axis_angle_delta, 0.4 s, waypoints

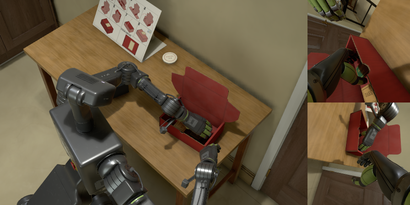R 437 -269 109, 60 -14 -79, 24 97 1, 50, tips 15 14 124, 21 79 125, 4 79 125, -12 80 122, -27 82 109. L 498 -75 33, 44 16 -88, -34 94 0, 72, tips 15 -3 125, 21 -91 126, 4 -89 126, -13 -84 122, -28 -87 109. Base. Camera -154 -780 1497, 31 52 -80, 85 -52 -1

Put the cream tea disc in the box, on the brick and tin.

right position: 0.0 0.0 0.0; gripper: 4.9; thumb: 0.0 0.0 0.0; index: 0.0 -0.1 0.0; middle: 0.0 -0.1 0.0; ring: 0.0 0.0 -0.1; little: 0.0 0.0 0.0
left position: -1.5 1.1 9.7; rotation: -0.24 0.21 0.95 2.8; gripper: 8.1; thumb: 0.0 0.4 0.0; index: 0.0 -0.4 0.0; middle: 0.0 -0.5 0.0; ring: 0.0 -1.1 -0.1; little: 0.0 -0.8 -0.3
base: 0.0 0.0 0.0
